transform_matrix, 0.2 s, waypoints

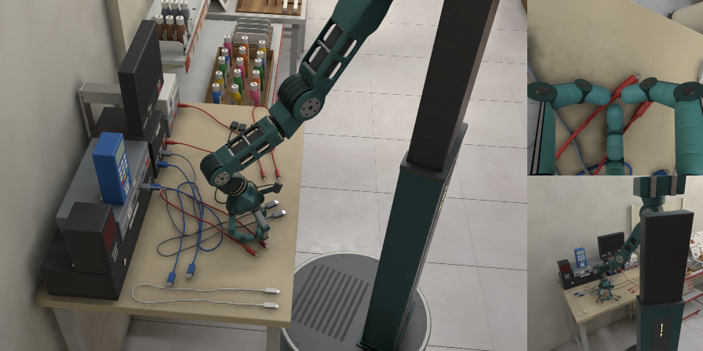R 219 306 4, -46 22 -86, -2 96 26, 14, tips 0 -15 136, 14 8 136, -12 7 136. Base. Camera -247 1230 1220, 32 -65 -69, -89 -45 1
matrix: -0.890 -0.023 -0.456 0.219 -0.140 0.964 0.224 0.306 0.435 0.263 -0.861 0.004; gripper: 0.014; thumb: 0.000 -0.015 0.136; index: 0.014 0.008 0.136; middle: -0.012 0.007 0.136
base: 0.000 0.000 0.000

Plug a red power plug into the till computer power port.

matrix: -0.886 -0.019 -0.463 0.218 -0.137 0.966 0.221 0.305 0.443 0.260 -0.858 -0.002; gripper: 0.008; thumb: 0.000 -0.011 0.136; index: 0.013 0.008 0.137; middle: -0.009 0.005 0.136
